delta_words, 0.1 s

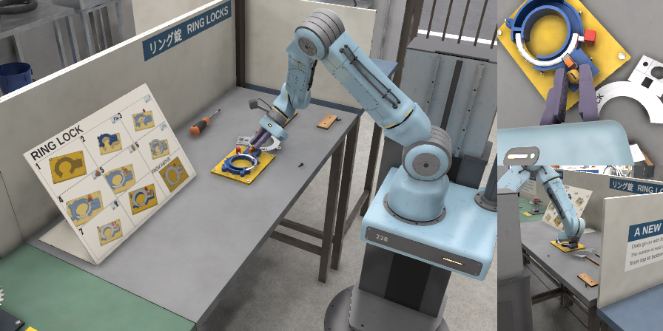R 19 784 1308, -66 65 -37, -50 0 87, 15. Camera 1679, 0 55 83, 100 0 0

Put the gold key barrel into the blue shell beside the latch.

R down 6 close 15
